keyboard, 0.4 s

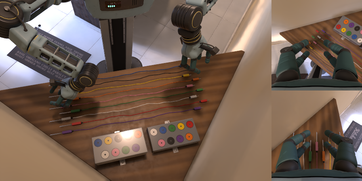R -296 789 322, -71 69 -13, -19 -1 98, 35, tips 19 -24 131, 19 28 132, -19 28 132, -19 -28 132. L 263 614 397, 43 89 -13, -66 21 -72, 37, tips 19 25 132, 19 -28 132, -19 -28 132, -19 29 132. Base. Camera 906, 5 91 42, 100 -5 0

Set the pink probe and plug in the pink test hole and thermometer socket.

R> f6 x18 thumb 0 4 -1 index 0 -5 -2 middle 0 -5 -2 ring 0 5 -2 L> d15 f23 w12 k6 q12 l9 x22 thumb 0 -6 -1 index 0 7 -1 middle 0 7 -1 ring 0 -7 -1
